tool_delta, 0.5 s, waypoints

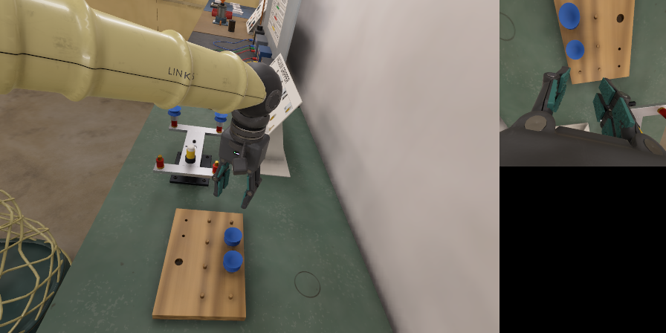R 38 400 410, -1 100 0, -92 -1 38, 52. Camera 1390, 11 62 77, 99 -17 0

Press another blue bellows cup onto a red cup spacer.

R547470553500500500500
